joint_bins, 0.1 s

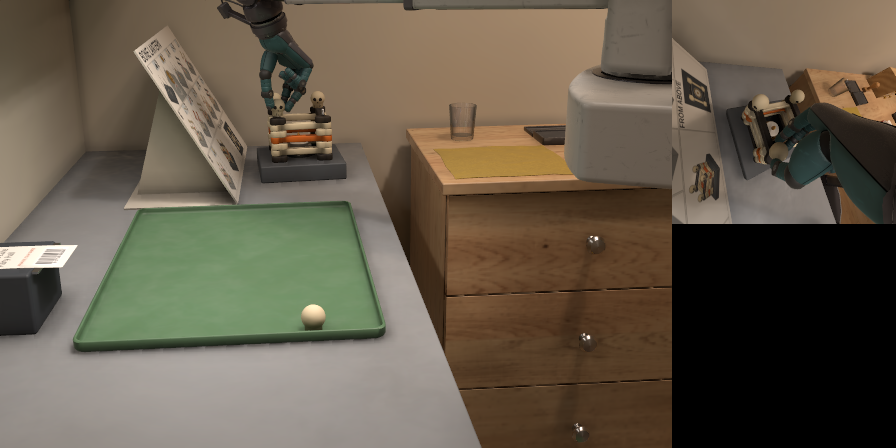R joints 15 88 218 -23 -90 98, 716 -246 143, 11 22 -97, -38 -89 -24, 21, tips 15 30 121, 24 66 123, 6 65 122, -8 29 64, -17 31 57. Torso joints 709. Base. Camera -7 1170 431, 38 -87 -31, -92 -39 -2

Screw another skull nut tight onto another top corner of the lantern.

129 128 138 138 114 169 17 128 128 128 128 128 128 128 128 128 128 128 128 128 128 128 128 128 128 128
